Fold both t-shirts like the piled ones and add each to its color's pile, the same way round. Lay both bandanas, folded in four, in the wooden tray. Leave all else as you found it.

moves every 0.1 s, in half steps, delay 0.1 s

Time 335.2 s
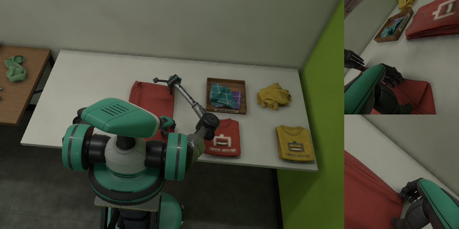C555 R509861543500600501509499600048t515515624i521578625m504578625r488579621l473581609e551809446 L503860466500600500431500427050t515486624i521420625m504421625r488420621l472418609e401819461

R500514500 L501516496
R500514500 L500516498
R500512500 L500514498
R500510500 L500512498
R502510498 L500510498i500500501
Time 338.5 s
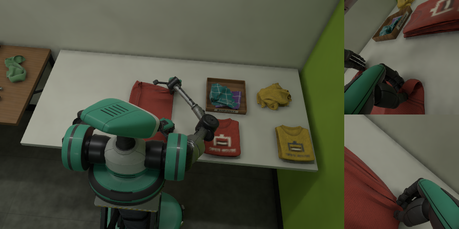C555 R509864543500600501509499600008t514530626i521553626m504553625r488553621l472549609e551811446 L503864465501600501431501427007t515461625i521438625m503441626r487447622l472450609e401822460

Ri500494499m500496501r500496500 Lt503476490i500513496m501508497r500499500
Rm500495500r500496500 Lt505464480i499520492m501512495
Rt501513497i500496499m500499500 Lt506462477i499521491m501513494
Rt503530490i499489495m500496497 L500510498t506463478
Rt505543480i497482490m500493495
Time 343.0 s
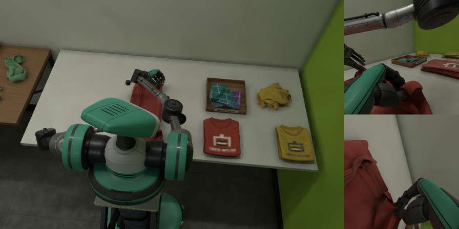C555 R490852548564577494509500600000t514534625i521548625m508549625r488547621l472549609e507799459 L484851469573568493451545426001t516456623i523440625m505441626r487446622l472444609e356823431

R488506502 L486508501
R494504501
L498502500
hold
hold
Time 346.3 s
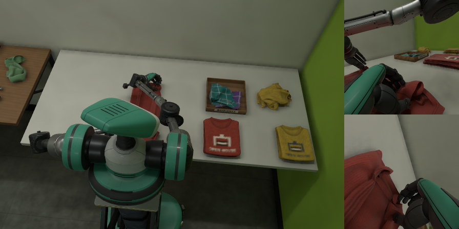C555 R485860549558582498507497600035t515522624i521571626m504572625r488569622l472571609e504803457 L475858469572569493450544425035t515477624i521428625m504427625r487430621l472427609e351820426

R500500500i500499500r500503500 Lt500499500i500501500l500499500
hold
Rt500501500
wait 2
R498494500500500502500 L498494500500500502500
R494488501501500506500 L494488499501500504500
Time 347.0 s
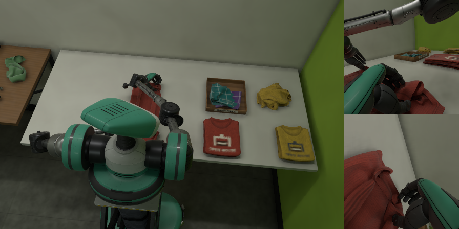C555 R485860549558582498507497600037t515521624i521572625m504573625r488573622l473575609e504803457 L475858469572569493450544425036t515479624i521428625m504427625r487427621l472425609e351820426

R492480502504498507500 L490480500502500508500
R490476502504498507500e522488508 L486476501502500510500
R490472502502498508500 L484474501502500512500
R488472500502500510500 L486474501500500510500e486458519
R490474500502500510500 L486474501500500510500
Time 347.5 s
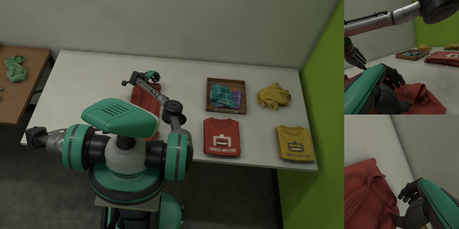C555 R482855549552585501506496600037t515521624i521572625m504573625r488573622l473575609e508801459 L472854469566575494447541426036t515479624i521428625m504427625r487427621l472425609e348814429

R490478502504500507500 L488478500500500510500
R494482501503498505500e511486506 L491484498
R494488501e509484504 L494488499501502504500
R498492500500500502500
L498498500500500502500
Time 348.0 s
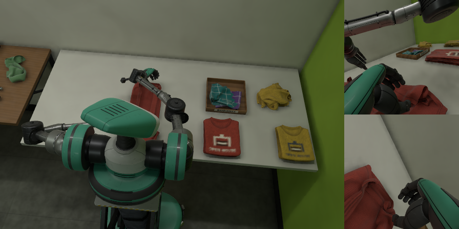C555 R480851550548588503506494600037t515521624i521572625m504573625r488573622l473575609e511798460 L469849469562579494444538426036t515479624i521428625m504427625r487427621l472425609e346807431

R500498500
hold
Rt500497500i500503500m500503500r500503500l500503500 L500498502t500503500i500497500m500497500r500497500l500497500
R505494497505498505500t500491500i500509500m500508500r500509500l500508500 L492494510502498502500t500509500i500491500m500492500r500491500l500491500
R511486492512496508500t500486500i500514500m500513500r500514500l500514500 L481486518505494505500t500514500i500486500m500487500r500486500l500487500
R522478487519496514500t500486500i500513500m500513500r500513500 L472478530508490509500t500514500i500486500m500487500r500487500l501490500
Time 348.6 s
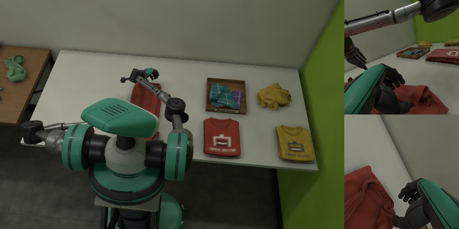C555 R480850549546589504505493600043t515518624i521576625m504576625r488577622l473578610e513797460 L469849470561579495444538426043t515482624i521424625m504424625r487424621l472421609e345806432

R525474481524494517500 L465472540512488510500
R528472478526492519500l500503499 L461472547514486509500l500497499
R524474477526490519500 L463476547514486509500
R524478479526488519500 L466478550516486509500
R524482477526488517500 L470480551516486509500
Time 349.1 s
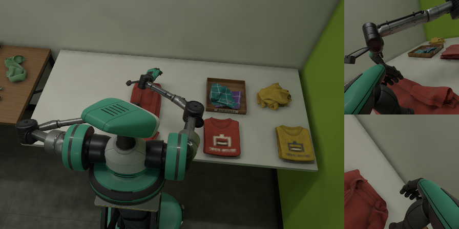C555 R485844545532591525501473596070t515504624i521589625m504589625r488589622l472591609e536800456 L460843481555583509449541424070t515496624i521411625m504411625r487411621l473411609e342800429

R523488475528488515500 L472484553518486507500
R519490476528488515500 L478490552518486507500
R519496474528486515500e559512461 L482494551519484504500
R517500474529486512500e557512458 L487498554519484504500
R517504472529486512500 L489500553523484501500
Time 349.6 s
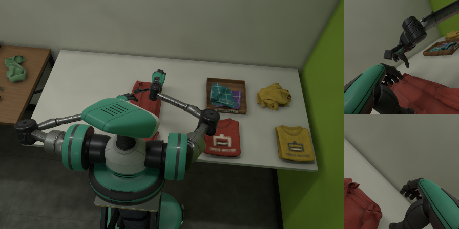C555 R489840539515586549496450587070t515504624i521589625m504589625r488589622l472592608e554804447 L453840495547584528456550425070t515496624i521410625m504411625r487411621l473412609e342801429

R517506472529486510500 L491502555525484501500e512528508
R517504472529484510500 L491504553526484499500
R515504472529484510500 L493504555530484498500
R512506471529484510500 L495506552532484495500
R512506471527486511500 L495506552531486493500
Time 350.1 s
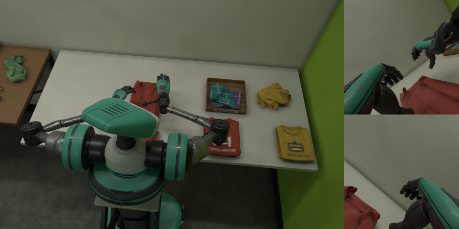C555 R492841533499571570491430571070t515504624i521589625m504589625r488589622l472592608e565808435 L450840510541575552466565433070t515496624i521410625m504411625r487411621l473412609e346809430

R511506473526486509500 L496508550531486493500
R509506476524486507500 L498510547531486493500
R507508476522488506500 L501510543529486494500e540554498
R508506480520490506500 L501510536525488495500
R503506485515492505500 L504506528520490496500
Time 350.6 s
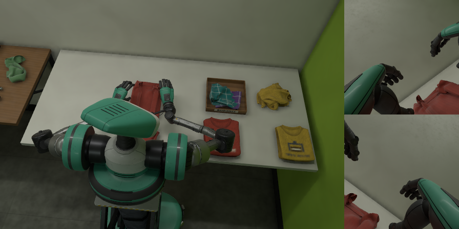C555 R494842526485554583489416553070t515504624i521589625m504589625r488589622l472592608e570813426 L449842523537556574477583449070t515496624i521410625m504411625r487411621l473412609e355824429

R502506489509494504500 L502506518514494497500
R501502494504498501500 L500502510
hold
hold
hold
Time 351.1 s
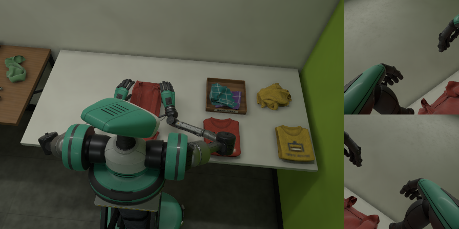C555 R495842523481547586489412546070t515504624i521589625m504589625r488589622l472592608e571814424 L449843528535547581481588457070t515496624i521410625m504411625r487411621l473412609e360828429

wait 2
B494500500
B484500500
B471500500
B460500500
B449501500
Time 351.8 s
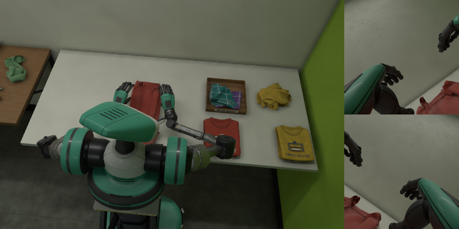C555 R494843516481548586489412546070t515504624i521589625m504589625r488589622l472592608e570814418 L449843521535548581481588457070t515496624i521410625m504411625r487411621l473412609e359828424

B442501500
B435501500
L500498498 B431500499
B429501499
B431501500
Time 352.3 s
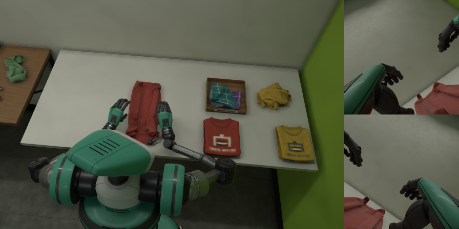C555 R491842484481547586489412546070t515504624i521589625m504589625r488589622l472592608e567814388 L446843489535547581481588457070t515496624i521410625m504411625r487411621l473412609e356828394

B433501500
B438500500
B446500500
B456500500
B466501500
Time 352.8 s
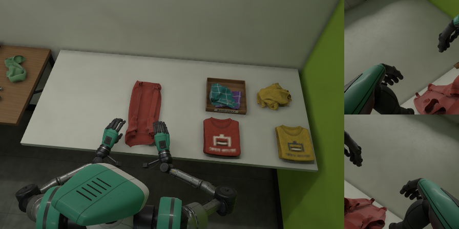C555 R487842453481547586489412546070t515504624i521589625m504589625r488589622l472592608e564814356 L442842457535547581481588457070t515496624i521410625m504411625r487411621l473412609e353828362

B477501500
hold
hold
hold
hold
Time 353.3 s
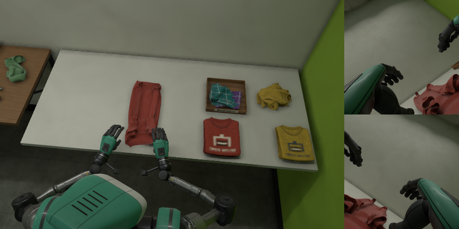C555 R486842446481547586489412546070t515504624i521589625m504589625r488589622l472592608e563814346 L441842450535547581481588457070t515496624i521410625m504411625r487411621l473412609e351828352

hold
hold
hold
hold
R500502492498502500500t500498500i500503500m500503500r500503500l500502499 L500502492498498500500t500503500i500497500m500497500r500497500l499494498
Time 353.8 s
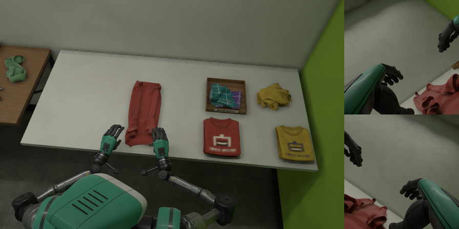C555 R486842446481547586489412546070t515504624i521589625m504589625r488589622l472592608e563814346 L441842450535547581481588457070t515496624i521410625m504411625r487411621l473412609e351828352

R498504480498504498500t500492500i500509500m500508500r500509500l500506497 L500504480498496500500t500508500i500492500m500491500r500491500l499490496
R497510468496506499500t500488500i500510501m500513500r500511500l500508497 L501508467496494501500t500512500i500488500m500487501r500490500l500492497
R496514462496506499500r500509500l500507497 L500514461494494501500m500490500r500491500l500492496
R497520458494506499500i500504500r500505500l499507497 L502518459495492503500r500494500
R496522460494506499500 L502522459495492503500
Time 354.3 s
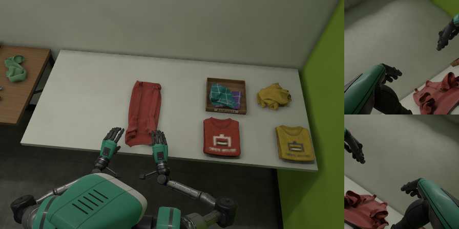C555 R486845439484550585491413549094t515492624i521600626m504602625r487601622l473599605e563815344 L441845443532550581482587453095t515508624i521398625m504398625r487399622l473402606e350829349

R497528464496506499500 L502526463496494501500
R496532470496506499500 L502532469496494501500
R498540480e492512500 L502540481
R498542492 L504544491
R500546500 L504546497e512510500
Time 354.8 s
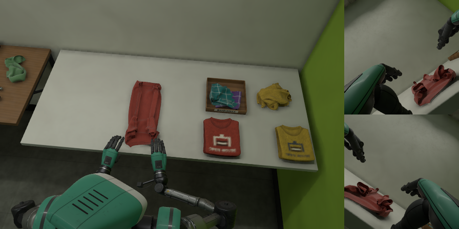C555 R485853432488553584492415553095t515492624i521601626m504603625r487603622l472601604e563818341 L442853436527553581483585450096t515508624i521398625m504397625r487397622l473401605e351832345

R496546501 L504546499
R496546501 L502544502
R496546503 L504548501
R495544507 L504544507
R495538515 L507540515
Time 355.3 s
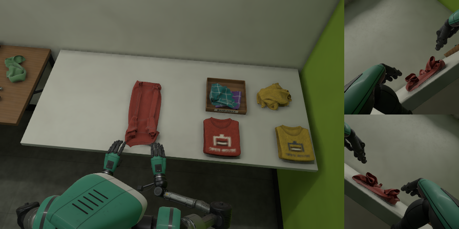C555 R485865432488553584492415553095t515492624i521601626m504603625r487603622l472601604e559823342 L443865436527553581483585450096t515508624i521398625m504397625r487397622l473401605e354835344

R496528527 L510528527
R495518536 L511518534
R496510540500502500500e479504525 L511510534
R497504535 L509506531
R497502527 L507504525
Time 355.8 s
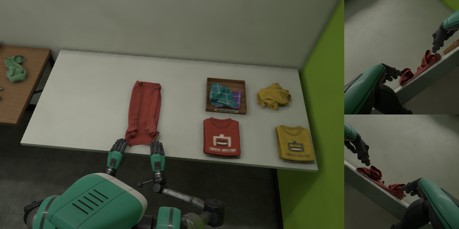C555 R484871440489553584493415553095t515492624i521601626m504603625r487603622l472601604e553826345 L445871443527553581483585450096t515508624i521398625m504397625r487397622l473401605e361838347

R498500519 L504500518
L504498507
hold
L500500500
hold
R500500500
R500504502 L500504500
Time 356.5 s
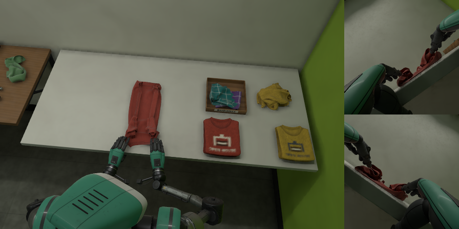C555 R483871443489553584493415553095t515491624i521601626m504603625r487603622l472601604e551826348 L446871446527553581483585450096t515508624i521398625m504397625r487397622l473401605e363839349

R500508502 L500508500
R500514502 L500514502
R499518504 L500516502
R499520504 L502518502
R499518504 L500520502
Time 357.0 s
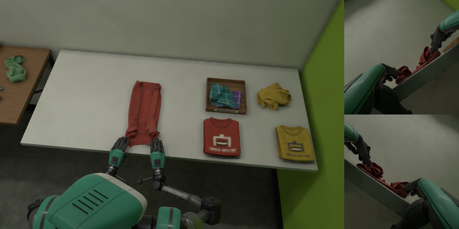C555 R483874444489553584493415553095t515492624i521601626m504603625r487603622l472601604e550827348 L446874447527553581483585450096t515508624i521398625m504397625r487397622l473401605e364839350

R501518504 L500518502
R499516504 L500514502
R498512502 L500510502
R500508500 L500510502
R500506500 Lm501503501
